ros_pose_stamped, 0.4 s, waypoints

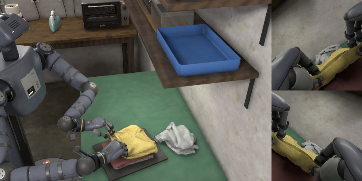R 620 -168 903, 26 56 -79, 47 64 61, 3, tips 18 37 125, 17 56 127, 4 53 127, -13 47 122, -28 49 110. L 544 -79 903, 59 17 -79, -70 -37 -61, 3, tips 13 -36 125, 16 -54 126, 4 -54 127, -13 -48 123, -27 -49 110. Base. Camera 912 -1038 1856, -20 80 -56, 97 23 -2
right_pose: {position: {x: 0.6201, y: -0.1683, z: 0.9034}, orientation: {x: 0.277, y: 0.903, z: 0.324, w: 0.047}}
right_gripper: {position: 0.0025}
right_thumb: {thumb_x: 0.0175, thumb_y: 0.0370, thumb_z: 0.1247}
right_index: {index_x: 0.0169, index_y: 0.0557, index_z: 0.1267}
right_middle: {middle_x: 0.0042, middle_y: 0.0533, middle_z: 0.1270}
right_ring: {ring_x: -0.0129, ring_y: 0.0467, ring_z: 0.1216}
right_little: {little_x: -0.0277, little_y: 0.0485, little_z: 0.1095}
left_pose: {position: {x: 0.5437, y: -0.0789, z: 0.9032}, orientation: {x: -0.799, y: 0.506, z: -0.217, w: 0.244}}
left_gripper: {position: 0.0032}
left_thumb: {thumb_x: 0.0131, thumb_y: -0.0359, thumb_z: 0.1245}
left_index: {index_x: 0.0164, index_y: -0.0540, index_z: 0.1262}
left_middle: {middle_x: 0.0043, middle_y: -0.0541, middle_z: 0.1270}
left_ring: {ring_x: -0.0130, ring_y: -0.0483, ring_z: 0.1226}
left_little: {little_x: -0.0272, little_y: -0.0492, little_z: 0.1097}
base: {forward: 0.0000, left: 0.0000, turn_left: 0.000}

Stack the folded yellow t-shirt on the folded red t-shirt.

right_pose: {position: {x: 0.6113, y: -0.1752, z: 0.8918}, orientation: {x: 0.279, y: 0.905, z: 0.317, w: 0.043}}
right_gripper: {position: 0.0000}
right_thumb: {thumb_x: 0.0185, thumb_y: 0.0652, thumb_z: 0.1123}
right_index: {index_x: 0.0196, index_y: 0.0351, index_z: 0.1186}
right_middle: {middle_x: 0.0048, middle_y: 0.0426, middle_z: 0.1217}
right_ring: {ring_x: -0.0129, ring_y: 0.0465, ring_z: 0.1215}
right_little: {little_x: -0.0276, little_y: 0.0485, little_z: 0.1095}
left_pose: {position: {x: 0.5345, y: -0.0867, z: 0.8917}, orientation: {x: -0.801, y: 0.506, z: -0.215, w: 0.236}}
left_gripper: {position: 0.0000}
left_thumb: {thumb_x: 0.0180, thumb_y: -0.0631, thumb_z: 0.1123}
left_index: {index_x: 0.0199, index_y: -0.0347, index_z: 0.1186}
left_middle: {middle_x: 0.0046, middle_y: -0.0439, middle_z: 0.1213}
left_ring: {ring_x: -0.0126, ring_y: -0.0476, ring_z: 0.1218}
left_little: {little_x: -0.0271, little_y: -0.0491, little_z: 0.1097}
